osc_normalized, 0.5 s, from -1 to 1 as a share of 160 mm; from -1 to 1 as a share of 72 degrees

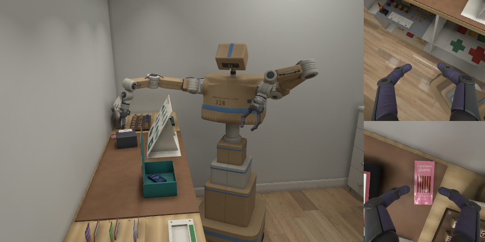R 409 -667 57, 20 -19 -96, -70 -72 0, 57, tips 0 -37 136, 0 36 137. L 417 181 167, 50 -29 -82, -50 -87 0, 55, tips 0 36 146, 0 -35 147. Base. Camera 1946 466 693, -87 -39 -30, -40 92 -3

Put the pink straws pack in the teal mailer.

[0.020, -0.022, -0.213, 0.029, 0.026, 0.000, 0.31, 0.000, 0.043, -0.015, 0.000, -0.056, -0.016, 0.004, 0.000, -0.001, 0.000, 0.000, 0.000, 0.13, 0.000, 0.000, 0.000, 0.000, 0.000, 0.000, 0.000, 0.000, 0.000]
